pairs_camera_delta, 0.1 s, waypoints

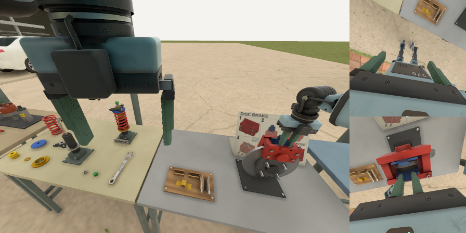R 467 110 529, 0 84 54, 98 10 -17, 20. L -71 27 184, 0 84 54, 100 0 0, 110. Base. Camera 683, 0 -84 -54

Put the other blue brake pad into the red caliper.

R: position x=-1 y=+0 z=+0 rotation rx=+0.0 ry=-0.1 rz=+0.1 grip=+12 | L: position x=+0 y=+0 z=+0 | base forward=+0 left=+0 turn_left=+0.0
